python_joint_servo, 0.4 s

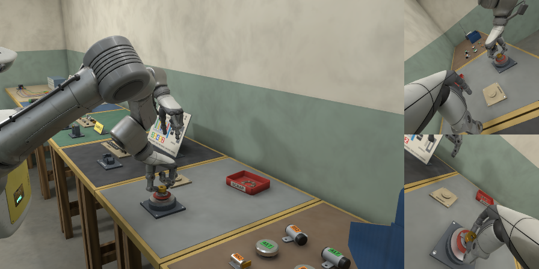R joints 122 38 -108 113 -107 48 -88, 517 40 62, -1 1 -100, 94 35 -1, 10, tips 17 32 121, 19 70 123, 7 47 71, -11 44 64. L joints 54 81 -29 113 109 -72 -15, 586 321 158, 1 -2 -100, -49 87 -2, 45, tips 12 -9 134, 16 -92 135, 7 -47 80, -11 -43 71. Torso joints 567. Base. Camera 420 -1002 556, 20 93 -29, 98 -22 -1
right.servo_j([2.125, 0.659, -1.881, 1.973, -1.872, 0.840, -1.541])
right.gripper.move(0.010)
right.move_thumb(0.017, 0.032, 0.121)
right.move_index(0.019, 0.070, 0.123)
right.move_middle(0.007, 0.047, 0.071)
right.move_ring(-0.011, 0.044, 0.064)
left.servo_j([0.939, 1.407, -0.505, 1.969, 1.894, -1.262, -0.254])
left.gripper.move(0.045)
left.move_thumb(0.012, -0.009, 0.134)
left.move_index(0.016, -0.092, 0.135)
left.move_middle(0.007, -0.047, 0.080)
left.move_ring(-0.011, -0.043, 0.071)
torso.move(0.567)
base.move(0.000, 0.000, 0.000)

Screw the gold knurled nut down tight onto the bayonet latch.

right.servo_j([2.180, 0.414, -1.888, 1.765, -1.552, 1.327, -0.869])
right.gripper.move(0.000)
right.move_thumb(0.018, 0.043, 0.119)
right.move_index(0.020, 0.059, 0.119)
right.move_middle(0.007, 0.048, 0.067)
right.move_ring(-0.011, 0.045, 0.061)
left.servo_j([0.942, 1.406, -0.505, 1.968, 1.894, -1.264, -0.252])
torso.move(0.566)
